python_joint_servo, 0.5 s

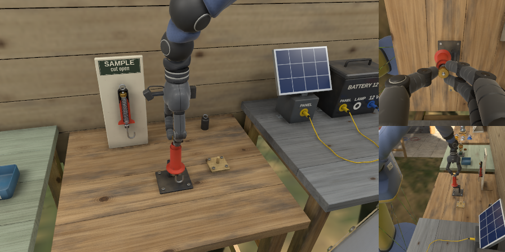R joints 136 5 -134 115 -38 27 -150, 642 56 211, 1 0 -100, 97 -25 1, 10, tips 0 -18 176, 15 16 178, -15 15 178. Torso joints 630. Base. Camera 60 318 678, 74 -38 -56, -44 -90 3
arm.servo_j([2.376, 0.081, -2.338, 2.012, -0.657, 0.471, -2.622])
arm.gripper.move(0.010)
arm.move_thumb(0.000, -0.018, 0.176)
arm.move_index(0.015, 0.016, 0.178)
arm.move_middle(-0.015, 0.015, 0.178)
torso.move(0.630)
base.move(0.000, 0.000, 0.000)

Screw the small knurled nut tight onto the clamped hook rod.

arm.servo_j([2.297, 0.139, -2.232, 1.997, -0.807, 0.448, -1.709])
arm.gripper.move(0.000)
arm.move_thumb(0.000, -0.010, 0.174)
arm.move_index(0.015, 0.009, 0.175)
arm.move_middle(-0.015, 0.009, 0.176)
